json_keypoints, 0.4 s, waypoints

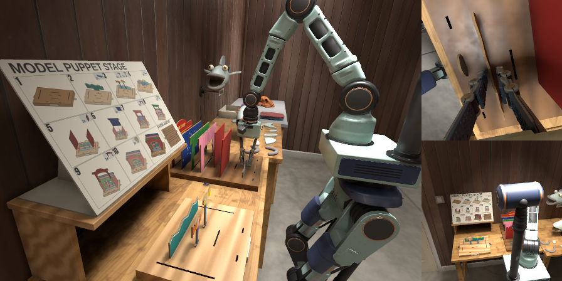R 387 -80 31, 1 0 -100, 100 0 1, 20. Base. Camera 302 857 448, 25 -91 -33, -96 -27 3
{"arm": {"points": [386.2, -80.0, 151.2, 367.0, -80.3, 31.0, 407.0, -80.4, 31.3]}, "base": [0.0, 0.0, 0.000]}

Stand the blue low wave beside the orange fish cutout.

{"arm": {"points": [385.6, -80.0, 147.1, 366.7, -80.4, 26.9, 406.7, -80.6, 27.3]}}
